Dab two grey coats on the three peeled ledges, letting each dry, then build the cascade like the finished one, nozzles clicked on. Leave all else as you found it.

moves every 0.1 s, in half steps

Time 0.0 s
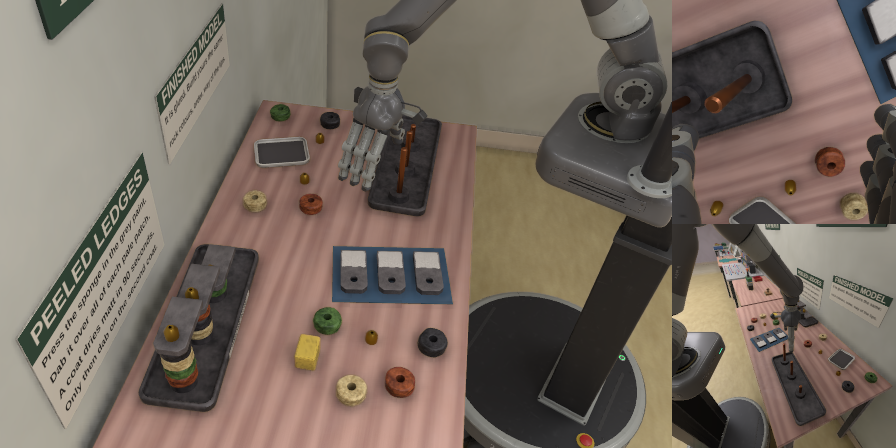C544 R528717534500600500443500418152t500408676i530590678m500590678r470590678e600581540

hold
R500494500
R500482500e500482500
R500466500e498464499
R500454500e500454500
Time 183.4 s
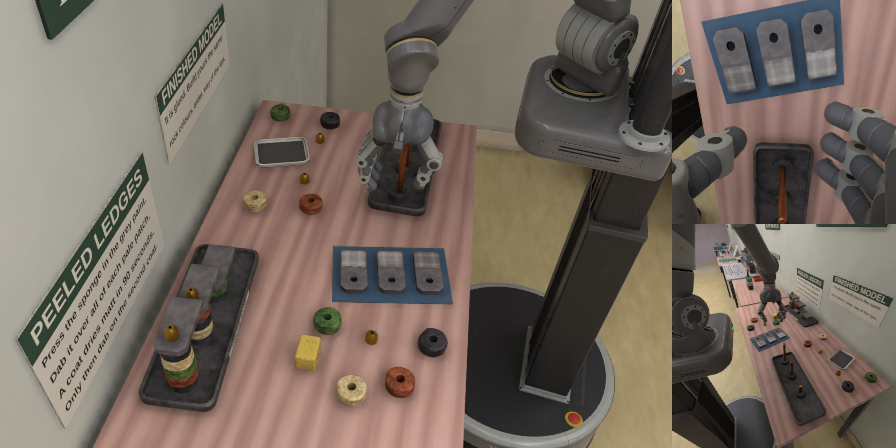C544 R535701497500600500403500524068t500453676i530544678m500545678r470544678e594555517

hold
hold
hold
hold
hold
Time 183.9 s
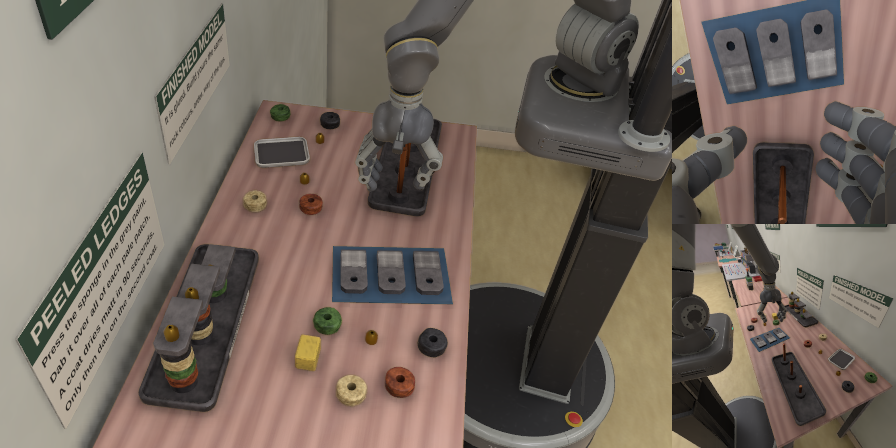C544 R535701497500600500403500524068t500453676i530544678m500545678r470544678e594555517

hold
hold
hold
hold
hold
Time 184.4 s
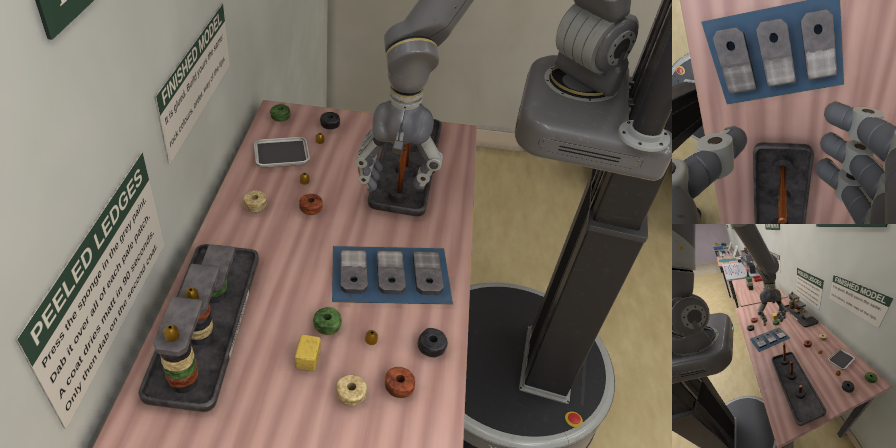C544 R535701497500600500403500524068t500453676i530544678m500545678r470544678e594555517

hold
hold
hold
hold
hold
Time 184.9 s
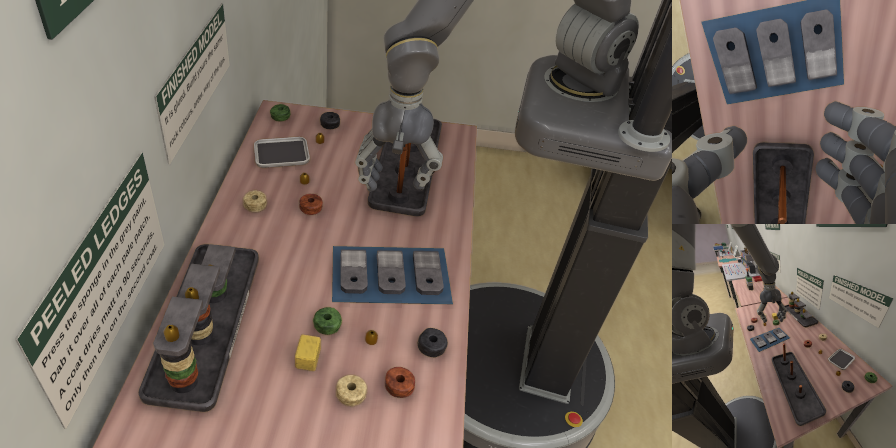C544 R535701497500600500403500524068t500453676i530544678m500545678r470544678e594555517

hold
hold
hold
hold
hold
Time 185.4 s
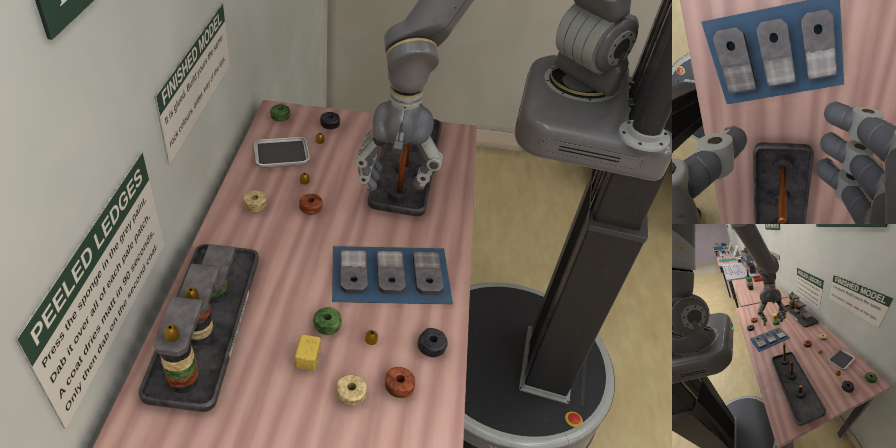C544 R535701497500600500403500524068t500453676i530544678m500545678r470544678e594555517

hold
hold
hold
hold
hold
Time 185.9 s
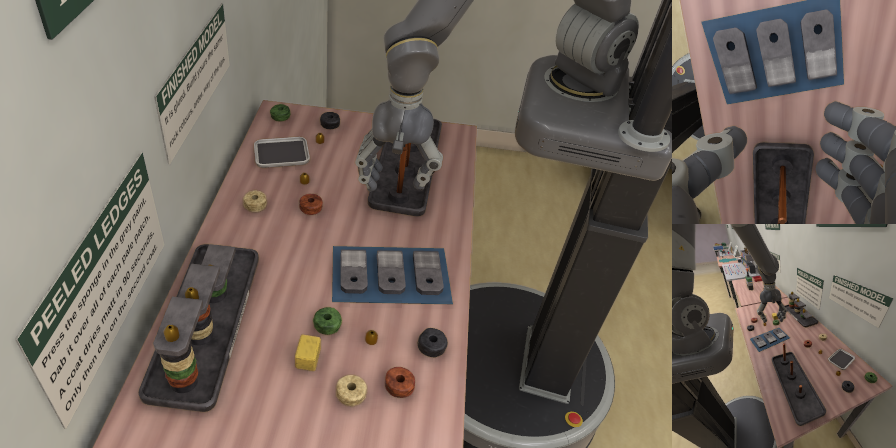C544 R535701497500600500403500524068t500453676i530544678m500545678r470544678e594555517

hold
hold
hold
hold
hold
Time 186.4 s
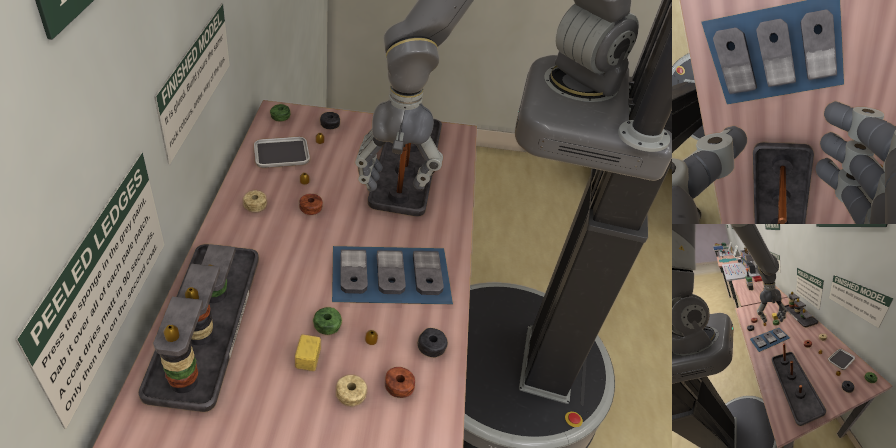C544 R535701497500600500403500524068t500453676i530544678m500545678r470544678e594555517

hold
hold
hold
hold
hold
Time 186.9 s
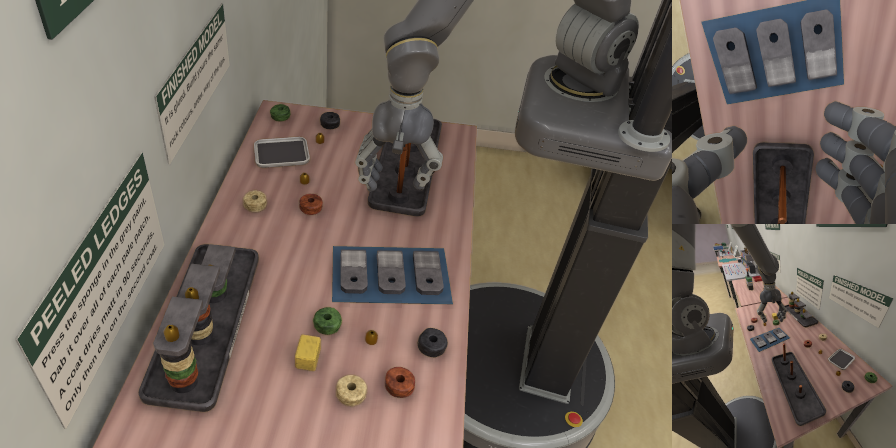C544 R535701497500600500403500524068t500453676i530544678m500545678r470544678e594555517

hold
hold
hold
hold
hold
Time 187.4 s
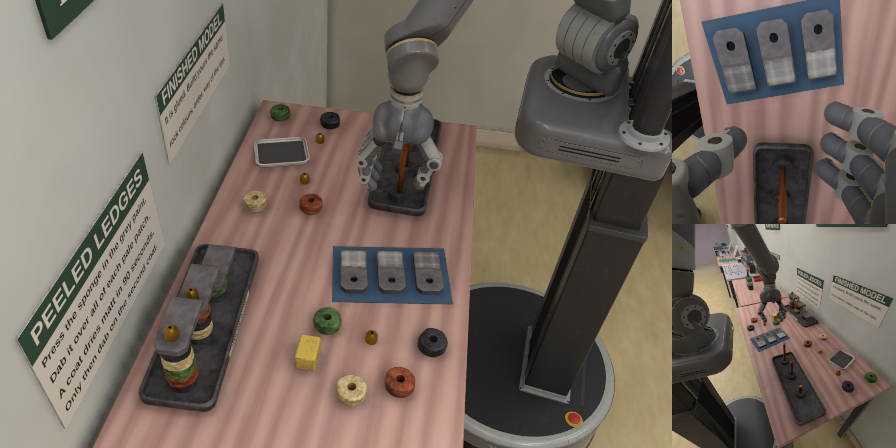C544 R535701497500600500403500524068t500453676i530544678m500545678r470544678e594555517

hold
hold
hold
hold
hold
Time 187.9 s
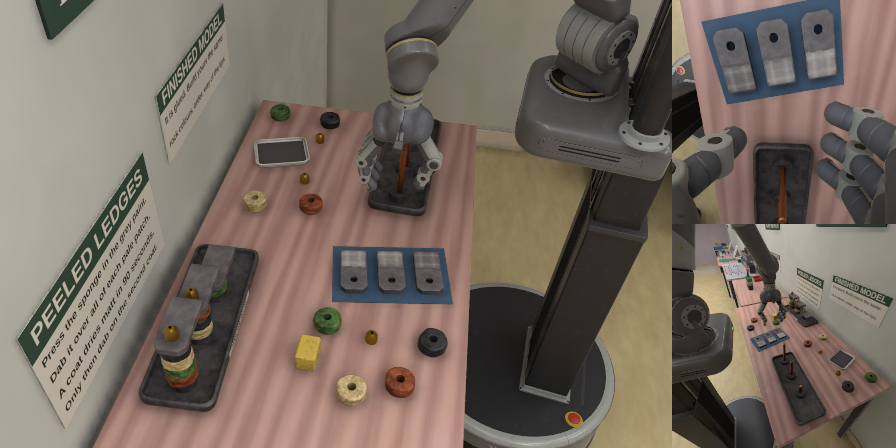C544 R535701497500600500403500524068t500453676i530544678m500545678r470544678e594555517

hold
hold
hold
hold
hold
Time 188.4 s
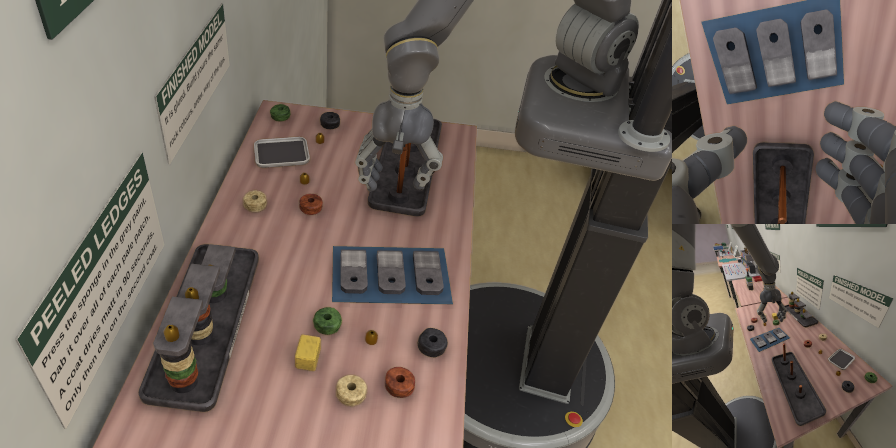C544 R535701497500600500403500524068t500453676i530544678m500545678r470544678e594555517

hold
hold
hold
hold
hold
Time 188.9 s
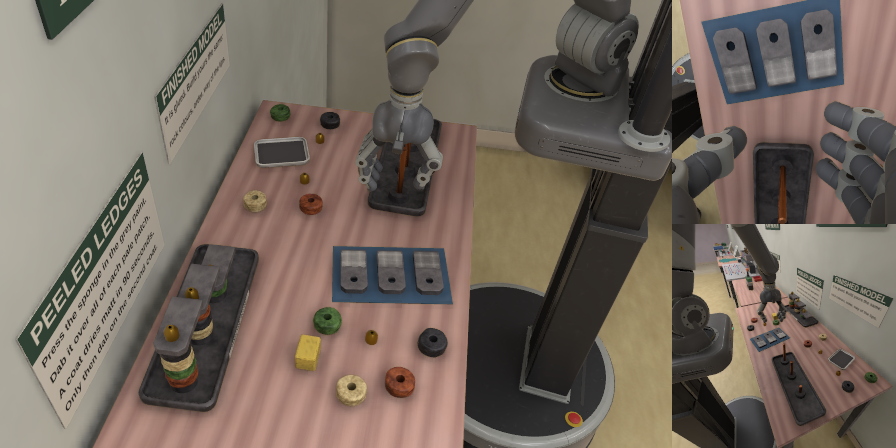C544 R535701497500600500403500524068t500453676i530544678m500545678r470544678e594555517

hold
hold
hold
hold
hold
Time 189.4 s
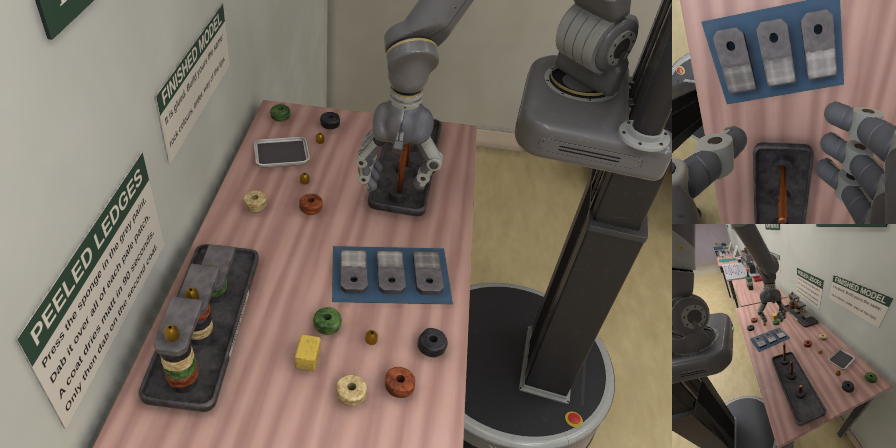C544 R535701497500600500403500524068t500453676i530544678m500545678r470544678e594555517

hold
hold
hold
hold
hold
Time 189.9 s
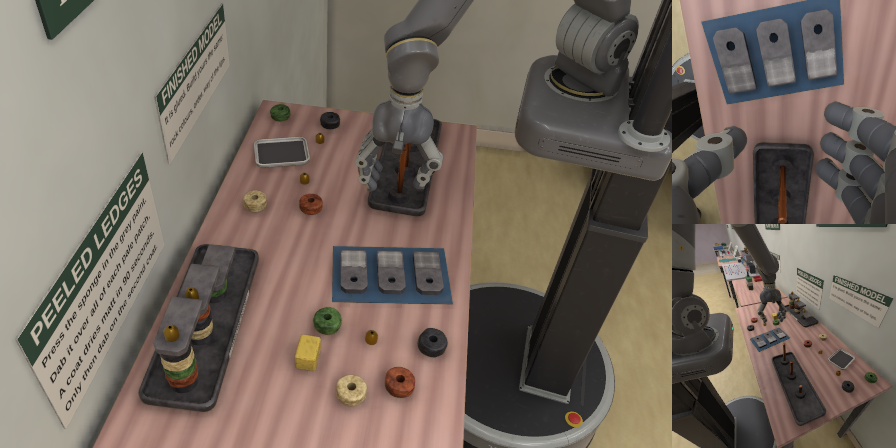C544 R535701497500600500403500524068t500453676i530544678m500545678r470544678e594555517

hold
hold
hold
hold
hold
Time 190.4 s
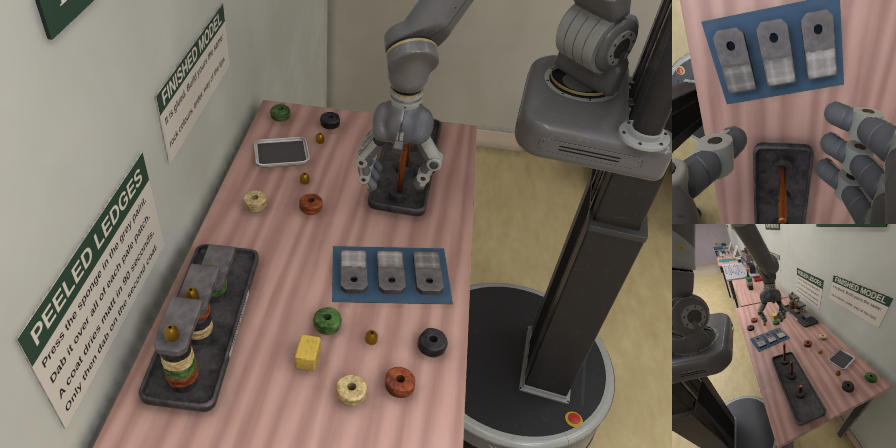C544 R535701497500600500403500524068t500453676i530544678m500545678r470544678e594555517

hold
hold
hold
hold
hold
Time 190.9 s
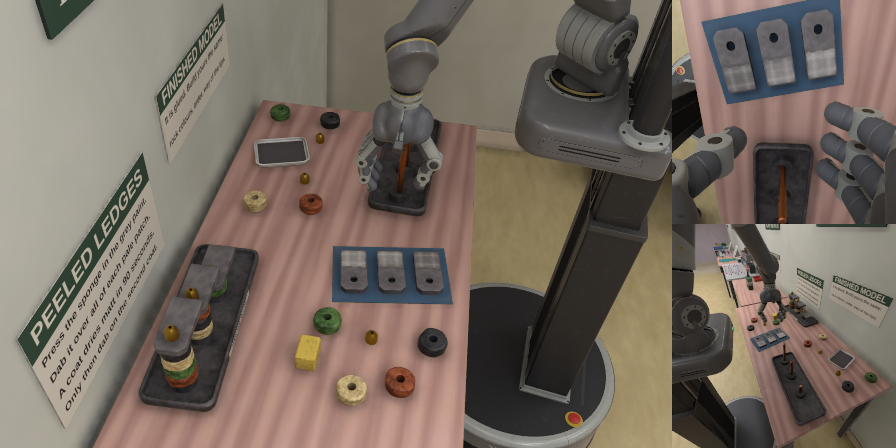C544 R535701497500600500403500524068t500453676i530544678m500545678r470544678e594555517

hold
hold
hold
hold
hold
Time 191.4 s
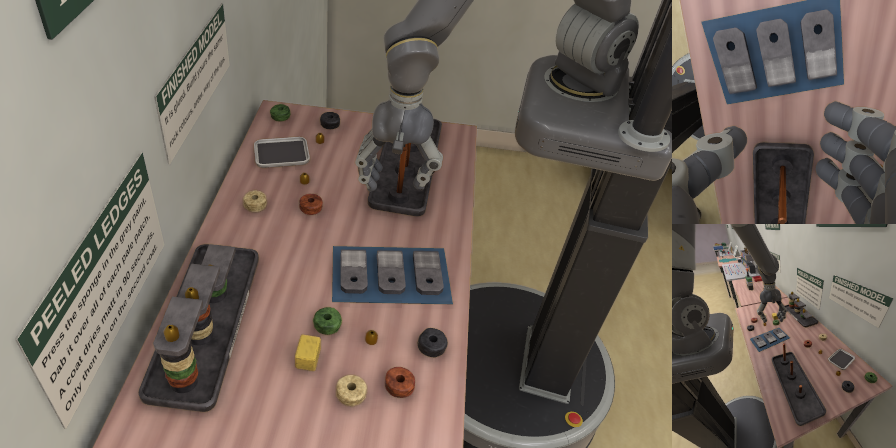C544 R535701497500600500403500524068t500453676i530544678m500545678r470544678e594555517

hold
hold
hold
hold
hold
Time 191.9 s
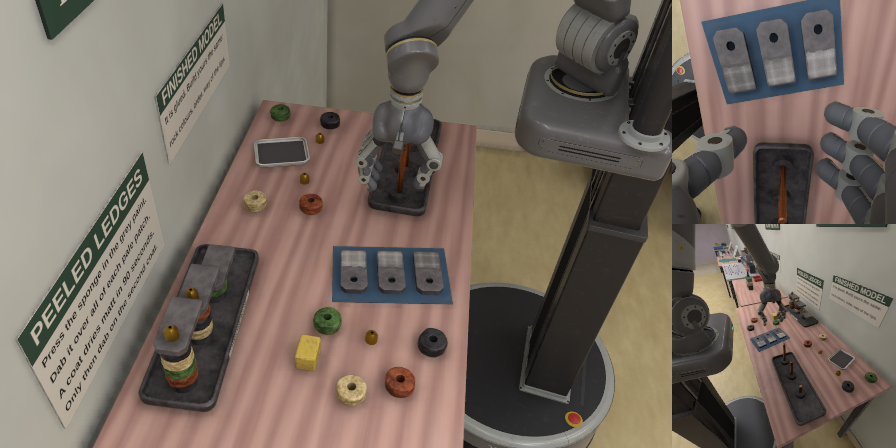C544 R535701497500600500403500524068t500453676i530544678m500545678r470544678e594555517

hold
hold
hold
hold
hold
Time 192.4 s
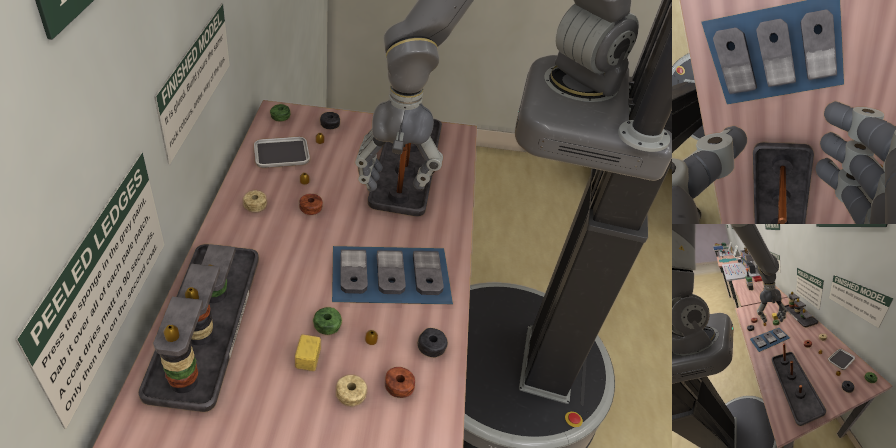C544 R535701497500600500403500524068t500453676i530544678m500545678r470544678e594555517

hold
hold
hold
hold
hold
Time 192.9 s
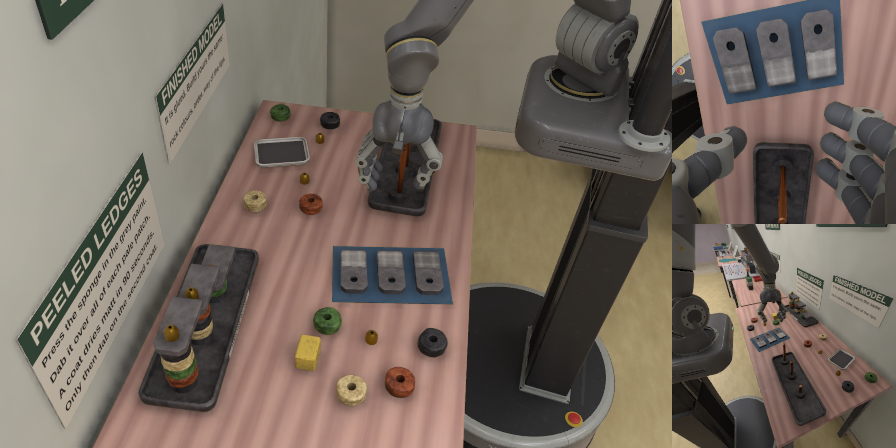C544 R535701497500600500403500524068t500453676i530544678m500545678r470544678e594555517

hold
hold
hold
hold
hold
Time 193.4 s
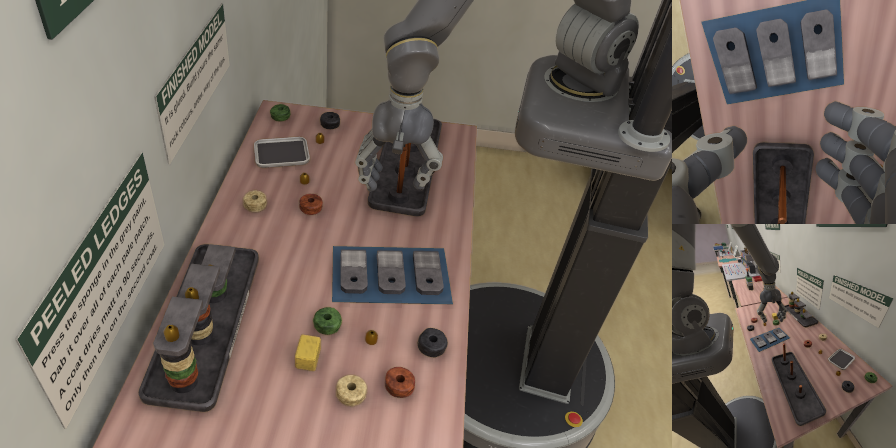C544 R535701497500600500403500524068t500453676i530544678m500545678r470544678e594555517

hold
hold
hold
hold
hold
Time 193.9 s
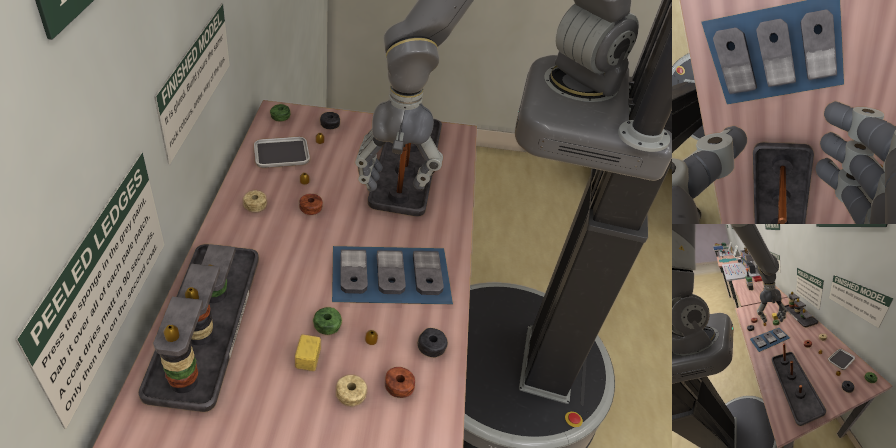C544 R535701497500600500403500524068t500453676i530544678m500545678r470544678e594555517

hold
hold
hold
hold
hold
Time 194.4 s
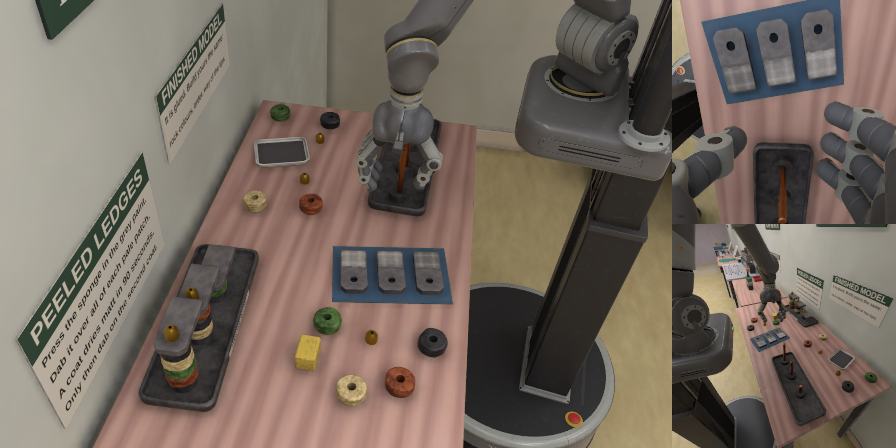C544 R535701497500600500403500524068t500453676i530544678m500545678r470544678e594555517

hold
hold
hold
hold
hold
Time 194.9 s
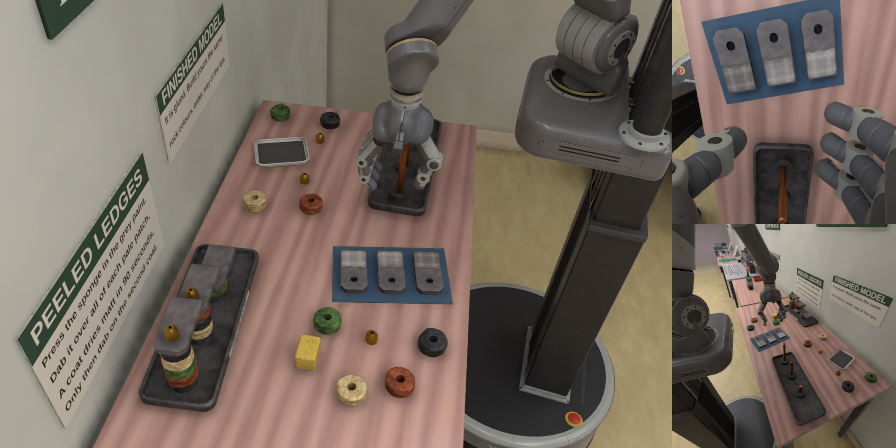C544 R535701497500600500403500524068t500453676i530544678m500545678r470544678e594555517

hold
hold
hold
hold
hold
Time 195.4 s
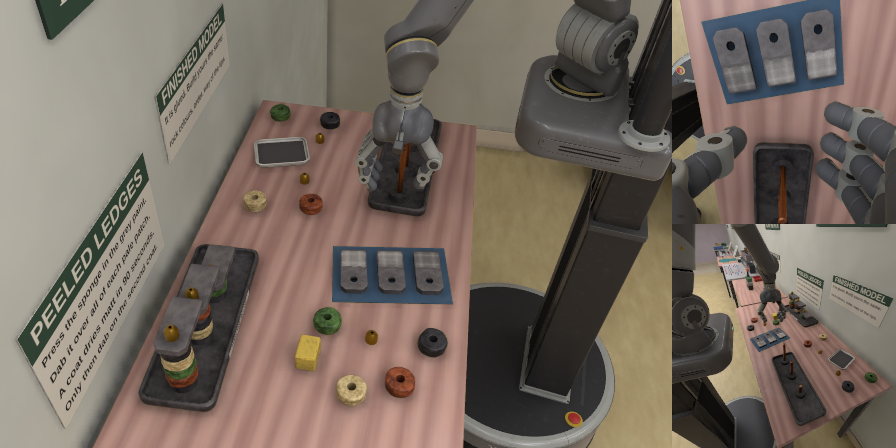C544 R535701497500600500403500524068t500453676i530544678m500545678r470544678e594555517

hold
hold
hold
hold
hold
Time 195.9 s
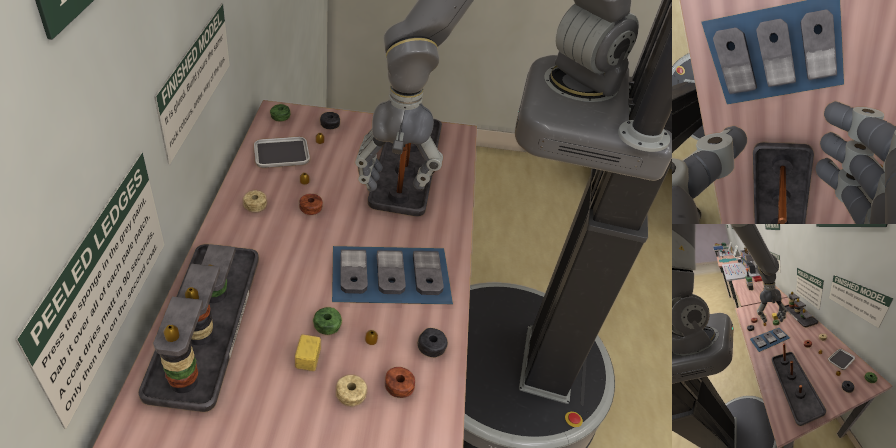C544 R535701497500600500403500524068t500453676i530544678m500545678r470544678e594555517

hold
hold
hold
hold
hold
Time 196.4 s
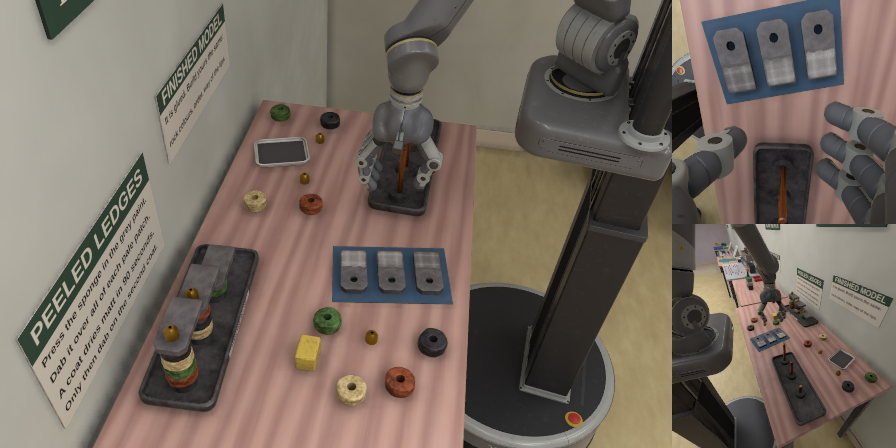C544 R535701497500600500403500524068t500453676i530544678m500545678r470544678e594555517

hold
hold
hold
hold
hold
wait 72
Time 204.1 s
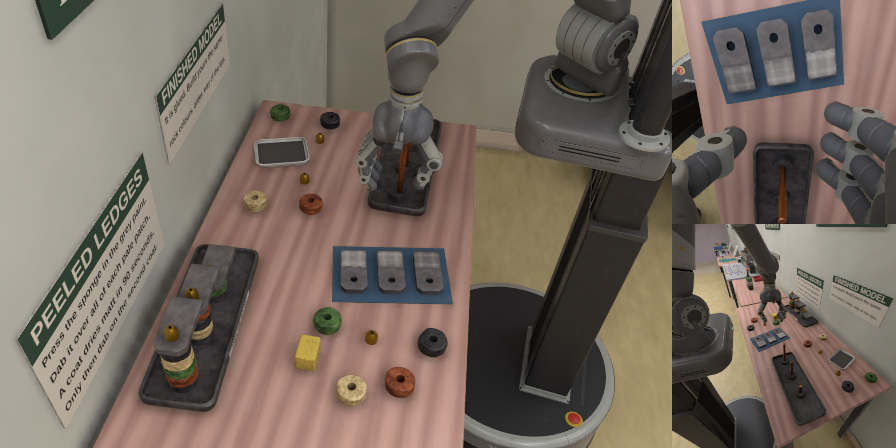C544 R535701497500600500403500524068t500453676i530544678m500545678r470544678e594555517

R501510471500506500500
R501522440500514500500e487518455
R502530416501520498500
R501534404500522500500
R501538404500522500500
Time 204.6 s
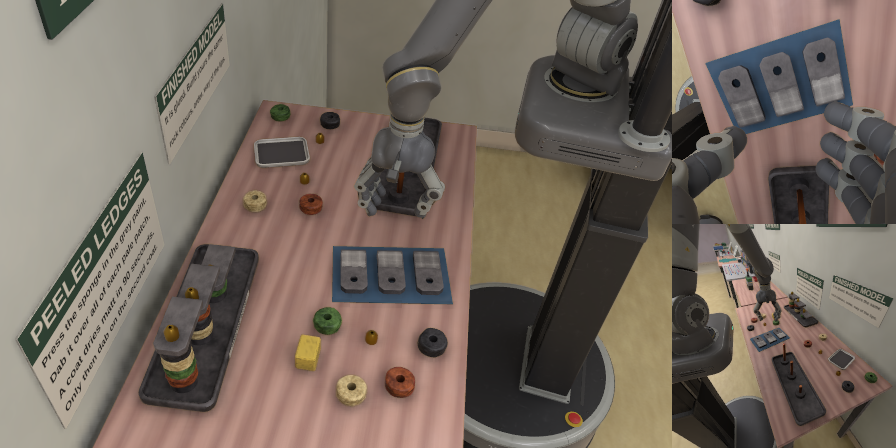C544 R535707481500600500407500537068t500453676i530544678m500545678r470544678e590560505

R501538404500522500500
R500538402499524502500
R502538403499524502500
R502536403499522502500
R501536404499522502500
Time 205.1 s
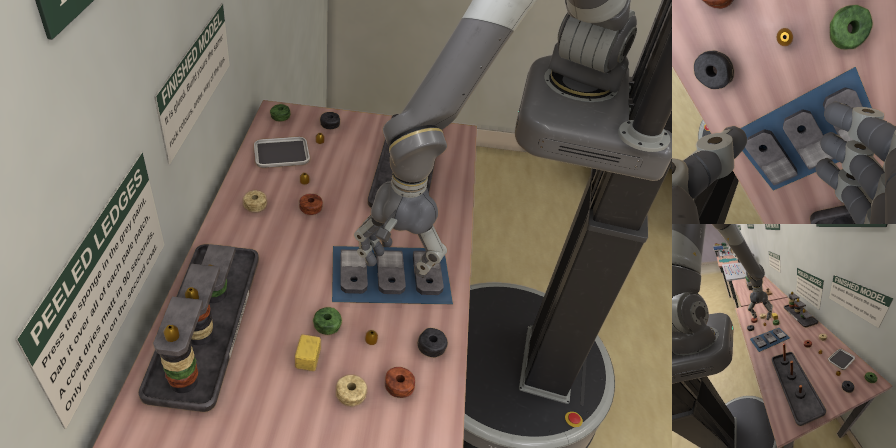C544 R535718454500600501417500556068t500453676i530544678m500545678r470544678e587571486

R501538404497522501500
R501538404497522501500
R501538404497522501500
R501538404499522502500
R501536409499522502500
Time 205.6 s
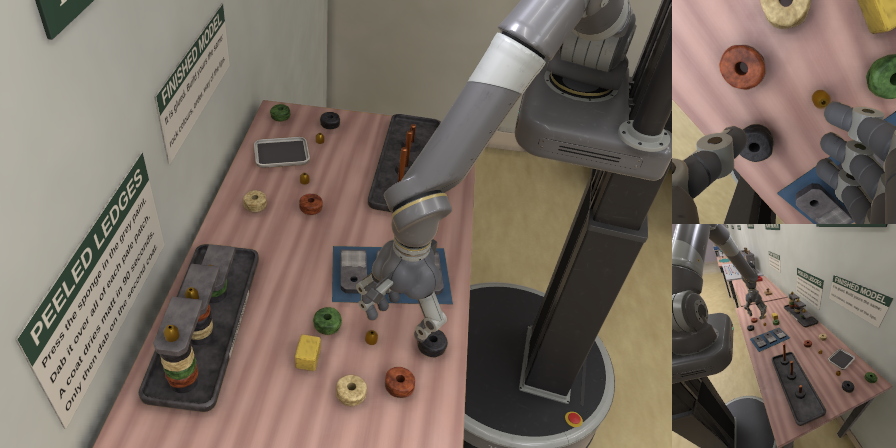C544 R534729427500600501432500573068t500453676i530544678m500545678r470544678e588587468

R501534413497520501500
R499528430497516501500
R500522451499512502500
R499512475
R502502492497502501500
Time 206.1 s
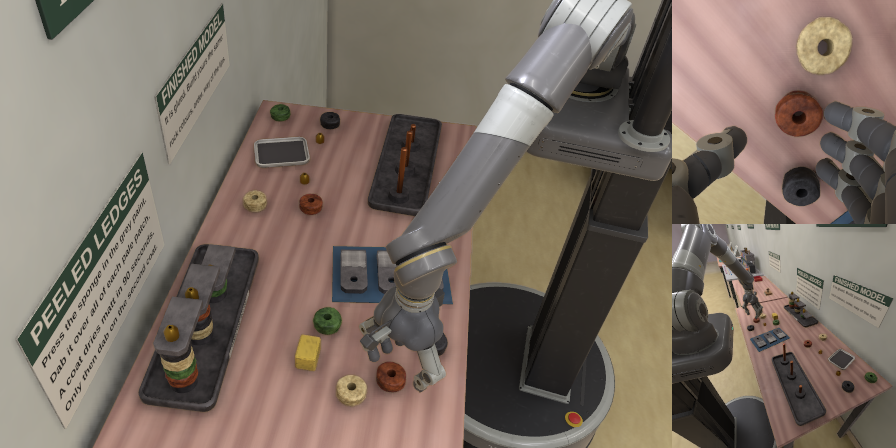C544 R534736410500600501442499582068t500453676i530544678m500545678r470544678e589600459

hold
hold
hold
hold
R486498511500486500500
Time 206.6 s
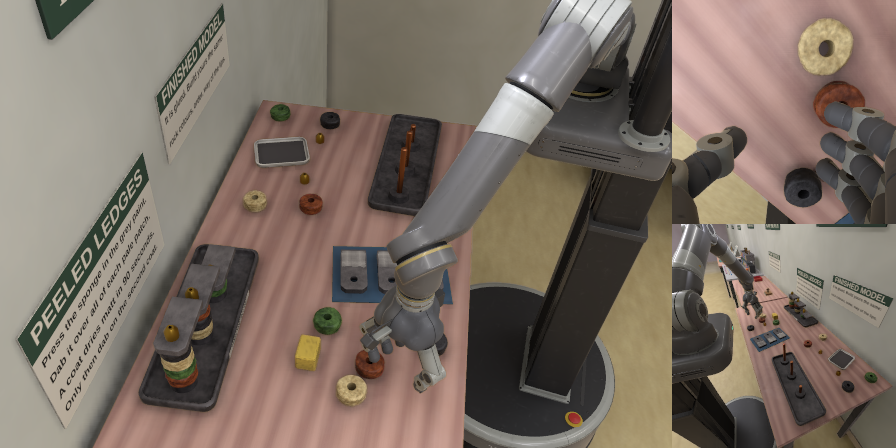C544 R534735410500600500443500582068t500453676i530544678m500545678r470544678e589599459

R472496520500470500500
R466496523500464500500
R469498522500466500500
R469500522500466500500
R469500522500466500500
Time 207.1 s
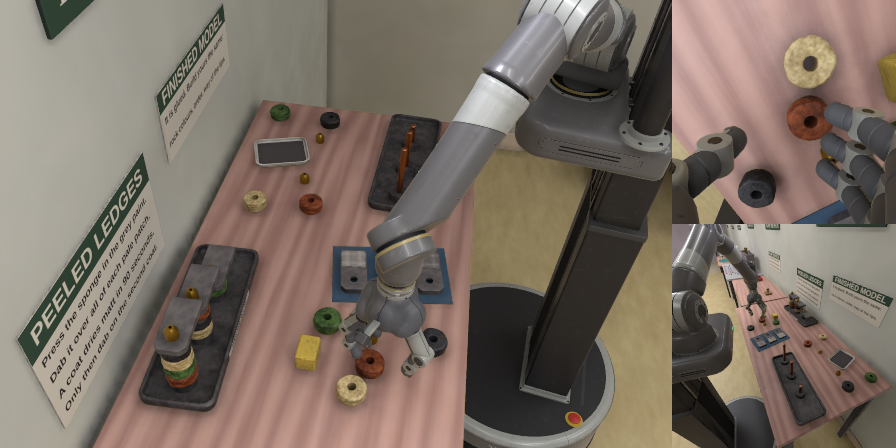C544 R526735416500600500420500560068t500453676i530544678m500545678r470544678e581599464

R469502522500466500500
R475502519500470500500
R485502512500482500500
hold
hold
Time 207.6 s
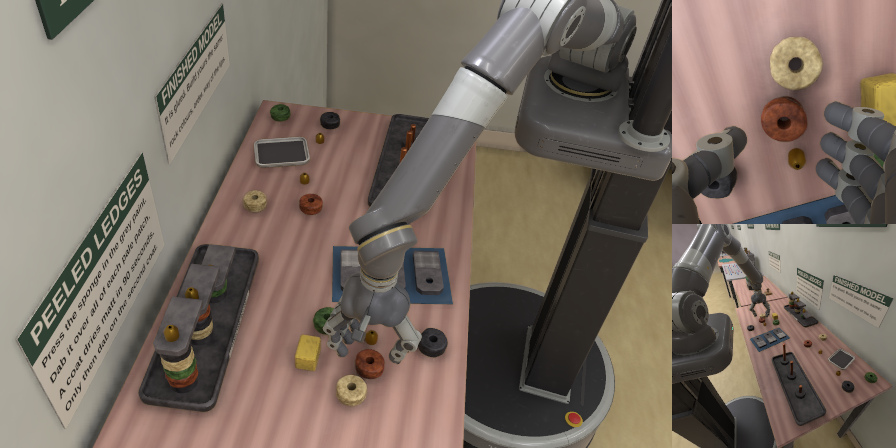C544 R521736420500600500409500542068t500453676i530544678m500545678r470544678e576599468

hold
R500520500
R500540500
R500548500
R498542499
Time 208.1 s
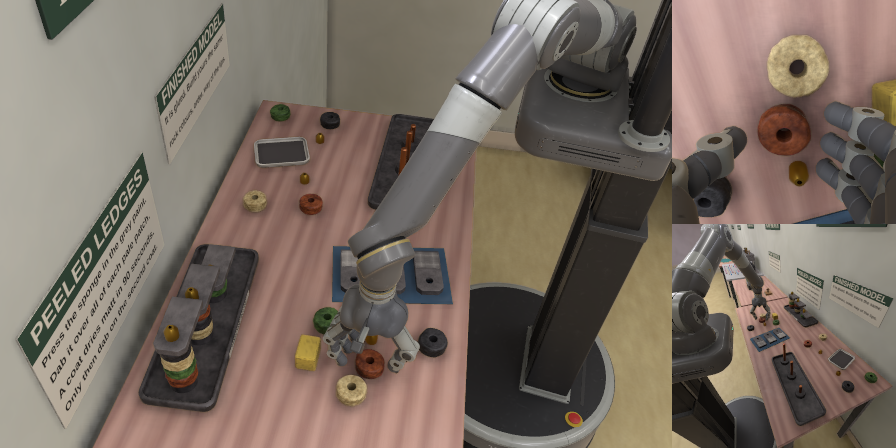C544 R521744420500600500409500542068t500453676i530544678m500545678r470544678e575604466

R500532500
R502522501
R502512501500500500500
hold
hold
Rt500504500i500496500m500496500r500495499
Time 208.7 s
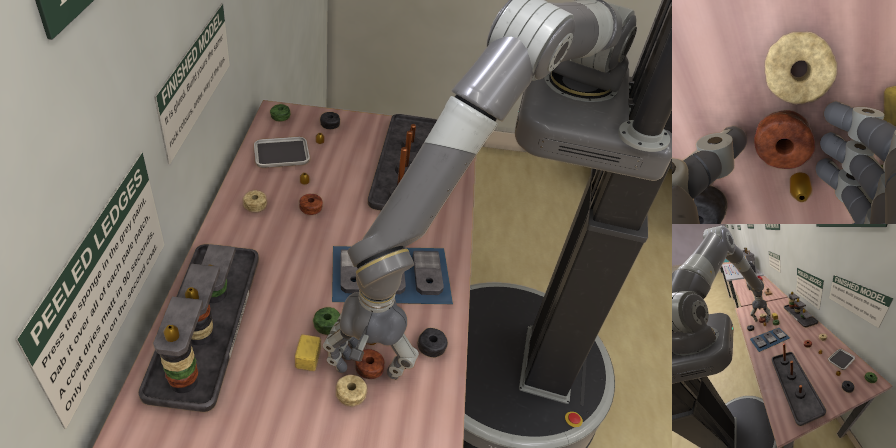C544 R521748420500600500409500542068t500453676i530544678m500545678r470544678e573608465

Rt500512500i500488500m500488500r500488499
Rt500512500i500488500r500488500
Rt500512500i500488500m500488500r500489500
Rt500501500i500501500m500501500r500501500
Rt500504498i500501499m500497499r500501499
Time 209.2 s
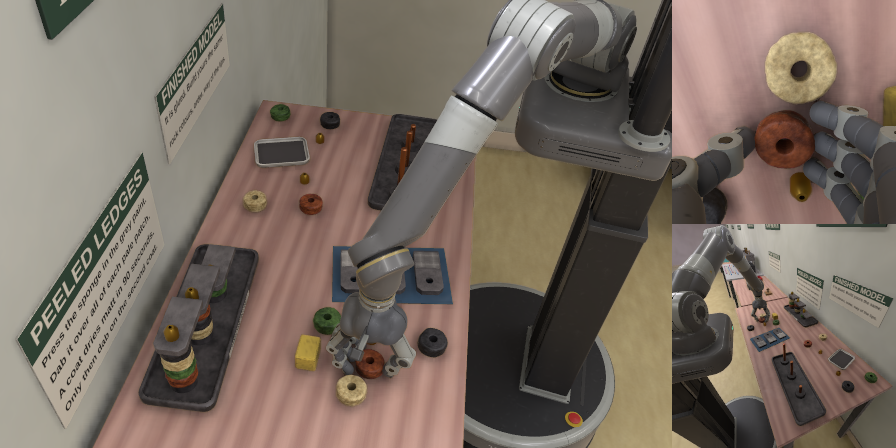C544 R521748420500600500409500542052t500462676i530533678m500537678r470533678e573608465

Rt500508497i500500499m500494498r500500499
Rt500510497i500497499r500497499
Rt500510498i500495500m500490499r500496500
R500498500r500496500
R499492502i500497500m500488498
